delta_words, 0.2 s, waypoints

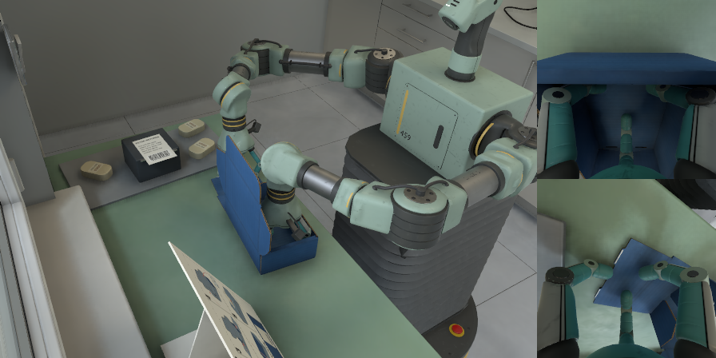R -48 833 1025, 8 98 -16, 41 -18 -89, 39, tips 0 -29 134, 23 14 133, -23 13 132. L 51 827 782, 0 100 1, -58 1 -81, 62, tips 0 39 141, 34 -20 142, -34 -20 142. Base. Camera 839, 2 63 78, 100 -4 0

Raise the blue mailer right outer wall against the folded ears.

R up 12 near 3 tipnear 8 tipright 4 close 2t500504499i500500500m500501500 L down 12 away 1 tipaway 0 open 14t500500500i506492503m490497503 B500500500
